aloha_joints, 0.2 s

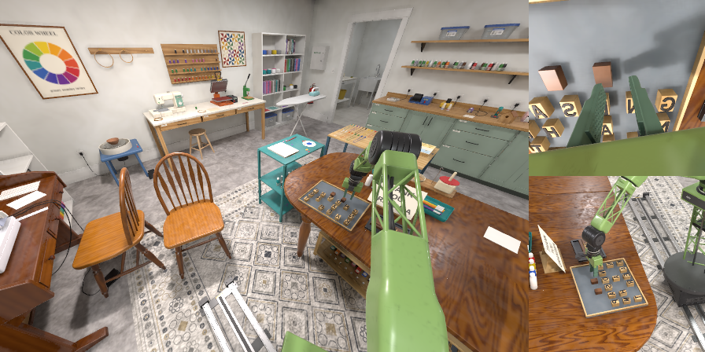R joints -2 63 72 0 44 15, 1050 38 50, 0 0 -100, -22 -98 0, 33. Torso joints 702. Base. Camera 21 228 879, 75 31 -59, 38 -93 0
[-0.038, 1.106, 1.265, 0.003, 0.776, 0.258, 0.32, 0.702, 0.000, 0.000, 0.000]

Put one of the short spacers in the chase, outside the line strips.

[-0.051, 1.126, 1.231, 0.004, 0.787, 0.407, 0.32, 0.702, 0.000, 0.000, 0.000]
